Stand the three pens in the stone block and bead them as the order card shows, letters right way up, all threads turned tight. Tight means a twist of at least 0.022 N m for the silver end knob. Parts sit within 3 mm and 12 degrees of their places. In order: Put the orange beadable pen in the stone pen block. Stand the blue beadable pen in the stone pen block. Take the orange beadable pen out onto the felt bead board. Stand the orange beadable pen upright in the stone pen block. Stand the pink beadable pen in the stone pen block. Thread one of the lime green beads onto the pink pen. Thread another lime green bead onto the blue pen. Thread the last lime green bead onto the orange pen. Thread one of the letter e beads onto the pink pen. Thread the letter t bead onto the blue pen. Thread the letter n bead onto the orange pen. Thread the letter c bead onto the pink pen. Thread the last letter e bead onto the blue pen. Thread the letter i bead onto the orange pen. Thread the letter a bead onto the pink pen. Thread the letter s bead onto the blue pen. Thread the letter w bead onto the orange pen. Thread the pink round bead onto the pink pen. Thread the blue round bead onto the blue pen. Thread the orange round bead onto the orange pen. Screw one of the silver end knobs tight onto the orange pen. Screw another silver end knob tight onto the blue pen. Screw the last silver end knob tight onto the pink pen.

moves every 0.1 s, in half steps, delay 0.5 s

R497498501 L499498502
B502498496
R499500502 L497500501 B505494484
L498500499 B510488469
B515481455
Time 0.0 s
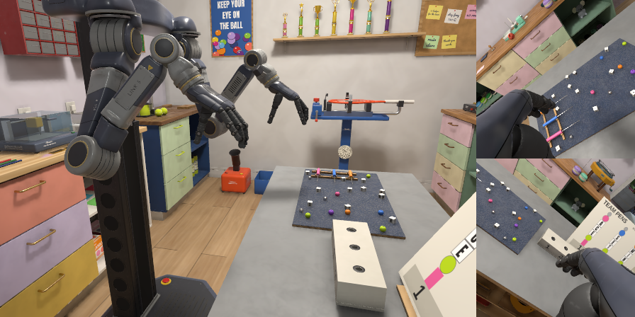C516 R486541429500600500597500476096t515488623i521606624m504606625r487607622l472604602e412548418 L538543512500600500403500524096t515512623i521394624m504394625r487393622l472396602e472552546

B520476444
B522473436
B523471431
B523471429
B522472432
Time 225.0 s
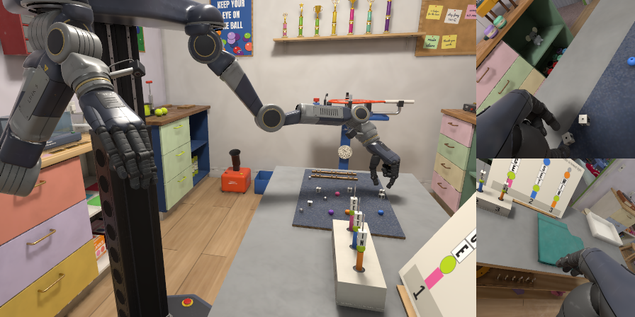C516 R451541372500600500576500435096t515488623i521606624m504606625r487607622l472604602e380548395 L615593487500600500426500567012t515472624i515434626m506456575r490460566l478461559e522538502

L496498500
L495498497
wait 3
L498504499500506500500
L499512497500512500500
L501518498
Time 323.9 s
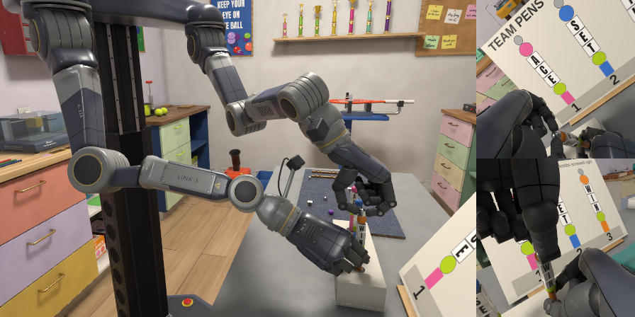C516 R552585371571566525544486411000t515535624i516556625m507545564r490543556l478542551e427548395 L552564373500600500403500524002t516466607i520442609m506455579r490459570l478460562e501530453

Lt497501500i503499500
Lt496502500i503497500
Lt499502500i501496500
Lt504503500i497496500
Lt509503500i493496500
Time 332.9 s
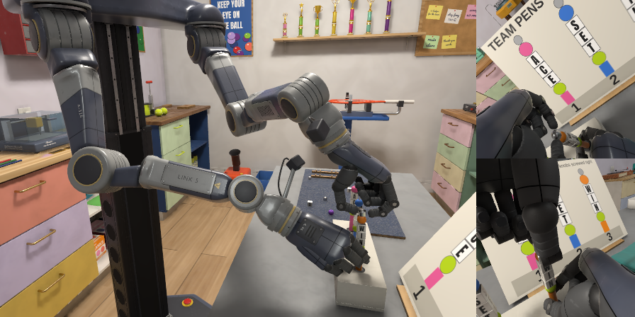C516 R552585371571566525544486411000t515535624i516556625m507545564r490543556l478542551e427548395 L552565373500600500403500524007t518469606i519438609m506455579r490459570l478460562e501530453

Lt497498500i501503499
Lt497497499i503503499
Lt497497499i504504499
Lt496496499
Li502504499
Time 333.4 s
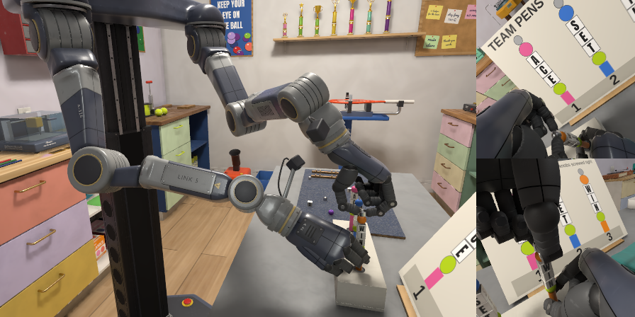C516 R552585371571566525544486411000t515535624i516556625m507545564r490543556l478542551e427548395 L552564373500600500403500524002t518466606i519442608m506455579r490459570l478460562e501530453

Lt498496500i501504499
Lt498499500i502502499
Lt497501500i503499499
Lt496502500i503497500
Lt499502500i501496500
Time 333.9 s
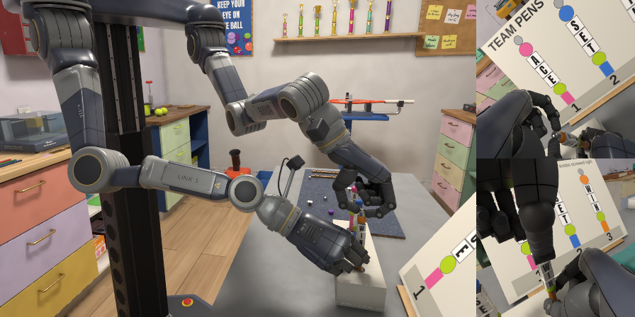C516 R552585371571566525544486411000t515535624i516556625m507545564r490543556l478542551e427548395 L552564373500600500403500524000t512465606i524444609m506455579r490459570l478460562e501530452

Lt504503500i497495500
Lt509503500i493496500
Lt510503500i491497500
Lt507501500i494500500
Rt501507498i501493497 Lt503499500i497502500
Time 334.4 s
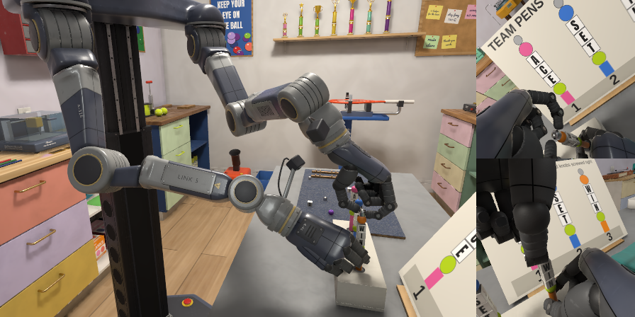C516 R552585371571566525544486411000t515535624i516556625m507545564r490543556l478542551e427548395 L552565373500600500403500524001t507465606i528443608m506455579r490459570l478460562e501530453

Lt501497499i500505499
Lt500496499i501506499
Lt499497499
hold
Lt498498499i501503499
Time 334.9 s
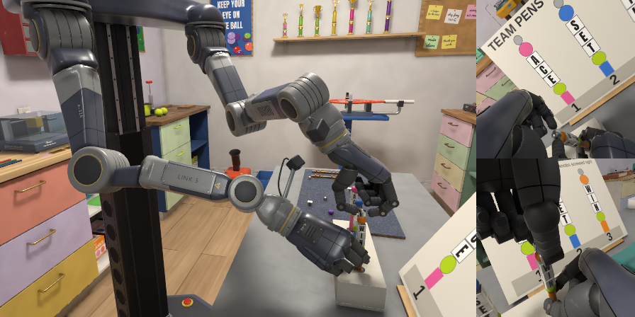C516 R552585371571566525544486411000t515535624i516556625m507545564r490543556l478542551e427548395 L552564373500600500403500524007t518468606i518439608m506455579r490459570l478460562e501530453

Lt497497499i502503499
Lt496497499i503503499
Lt496496499i503504499
Lt497496500i503504499
Lt498496500i502504499
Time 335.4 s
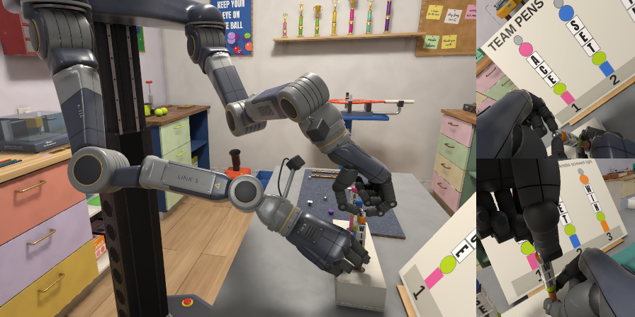C516 R552585371571566525544486411000t516536624i516556625m507545564r490543556l478542551e427548395 L552564373500600500403500524003t518466606i519442608m506455579r490459570l478460562e501530453

Li501504499
Lt497500500i502500500
Lt496502500i503497500
hold
Lt501503500i499496500
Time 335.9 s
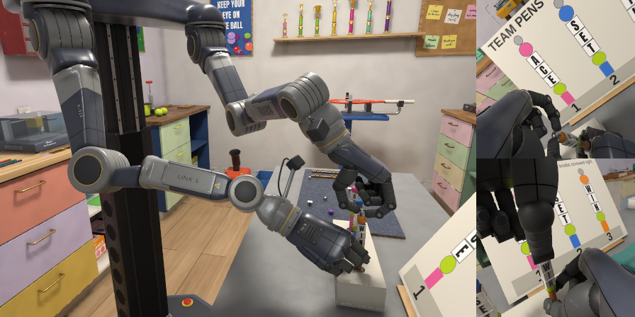C516 R552585371571566525544486411000t516536624i516556625m507545564r490543556l478542551e427548395 L552564372500600500403500524000t512464606i524444608m506455579r490459570l478460562e501530452

Lt507503500i494496500
Lt510503500i491496500
Lt509502499i493498499
Lt505500499i496501499
Lt502498500i499504500
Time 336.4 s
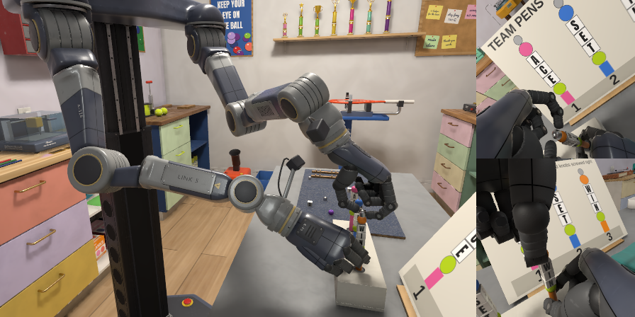C516 R552585371571566525544486411000t516536624i516556625m507545564r490543556l478542551e427548395 L552565373500600500403500524002t507465607i528442609m506455579r490459570l478460562e501530453

Lt500496500i500506500
Lt499496500
Li501504499
Lt498498499
Lt497498499i502503499
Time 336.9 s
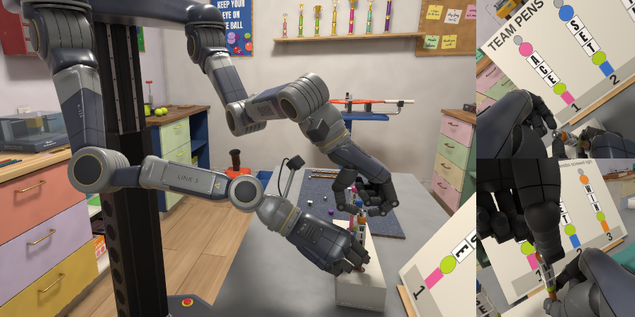C516 R552585371571566525544486411000t516536624i516556625m507545564r490543556l478542551e427548395 L552564373500600500403500524006t519468606i518439608m506455579r490459570l478460562e501530453

Lt497497499i503503499
Lt496497499i503504498
Lt497496499i503504498
Lt497496499i502505498
Lt498496500
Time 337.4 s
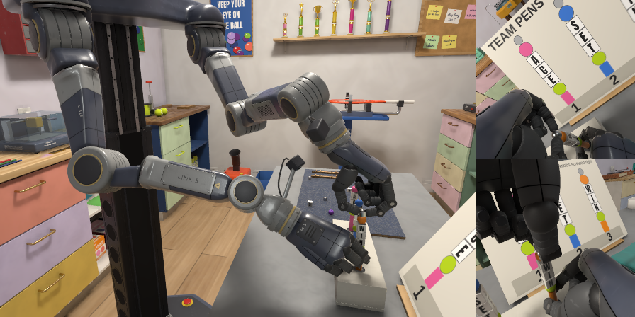C516 R552585371571566525544486411000t516536624i516556625m507545564r490543556l478542551e427548395 L552564373500600500403500524002t517466606i519442609m506455579r490459570l478460562e501530453

Lt498499500i502501500
Lt497502500i503498500
Lt497503500i504497500
Lt500503500i501496500
Lt505503500i496496500
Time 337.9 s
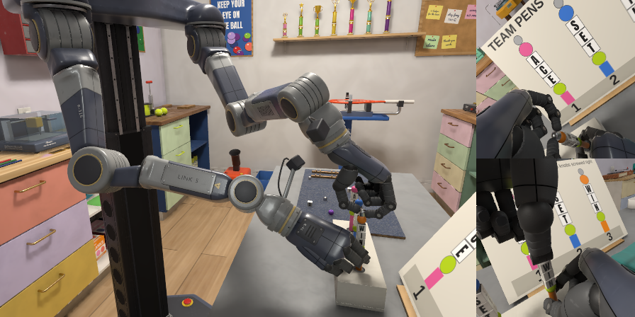C516 R552585371571566525544486411000t516536624i516556625m507545564r490543556l478542551e427548395 L552564373500600500403500524000t511464606i525444608m506455579r490459570l478460562e501530453

Lt509503500i491496500
Lt510502500i491497500
Lt506500500i494500500
Lt502498500i498503500
Lt500497499i500506499
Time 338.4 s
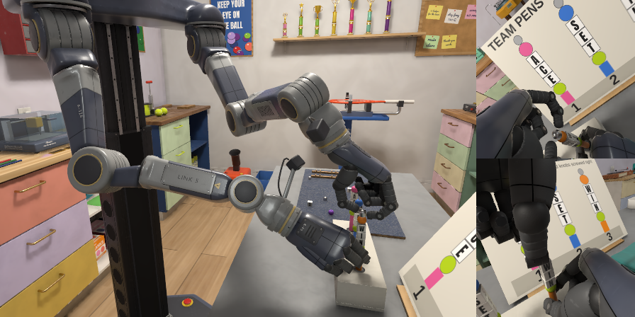C516 R552585371571566525544486411000t516536624i516556625m507545564r490543556l478542551e427548395 L552564373500600500403500524003t508466606i528441608m506455579r490459570l478460562e501530453

Lt500496499i501506499
Lt499497500
hold
Lt498498500i502503499
Lt497497499i503503499
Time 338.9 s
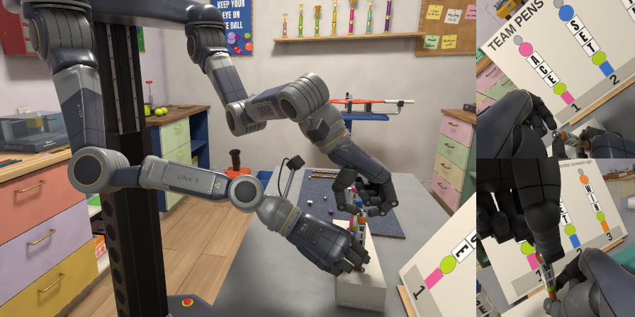C516 R552585371571566525544486411000t516536624i516556625m507545564r490543556l478542551e427548395 L552564373500600500403500524005t519467606i518440609m506455579r490459570l478460562e501530453

Lt496497499i503504499
Lt496496499i503504499
Lt497496499i503504498
Lt498496499i502504498
hold
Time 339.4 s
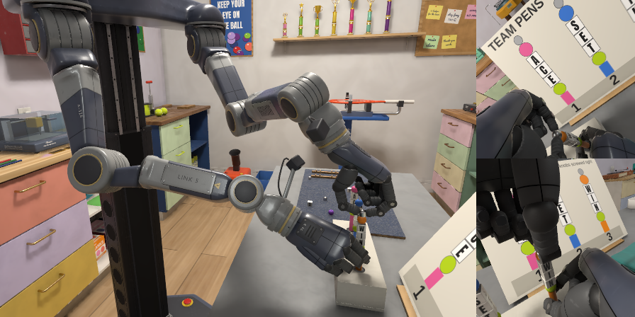C516 R552585371571566525544486411000t516536624i516556625m507545564r490543556l478542551e427548395 L552564373500600500403500524002t517466607i520442609m506455579r490459570l478460562e501530453

Lt497501500i502500500
L498500504t496503500i503497500
Lt498503500
Lt503503500i498496500
Rt499507498i501493498 Lt508503500i493495500
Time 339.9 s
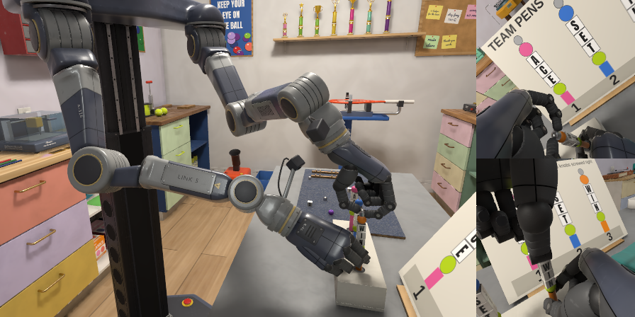C516 R552585371571566525544486411000t516536624i516556625m507545564r490543556l478542551e427548395 L552564372500600500403500524000t511463606i526445608m506455579r490459570l478460562e501530453

L497498501t510503500i490496500
Lt508501500i493499500
Lt504499500i497502500
L499498502t501497500i500505500
Lt500496499i501506499
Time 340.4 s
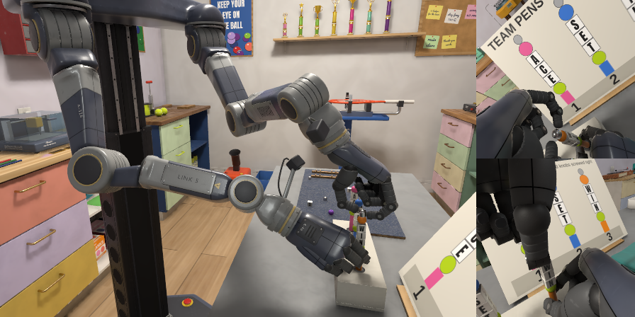C516 R552585371571566525544486411000t516536624i516556625m507545564r490543556l478542551e427548395 L552565373500600500403500524004t510467606i526441608m506455579r490459570l478460562e501530453

Lt499497499
hold
Lt498498500i501503499
Lt497497500i502503499
Lt496497500i503504499
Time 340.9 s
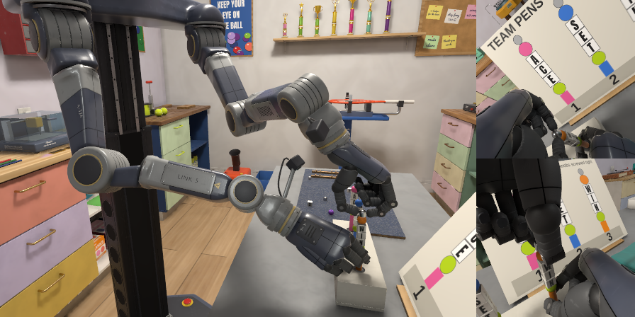C516 R552585371571566525544486411000t515536624i516557625m507545564r490543556l478542551e427548395 L552565373500600500403500524004t519467606i518441608m506455579r490459570l478460562e501530453

Lt496497499i503504499
Lt497496499i503504499
Lt497496499i502505498
Lt498496499
Lt498500500i502501499
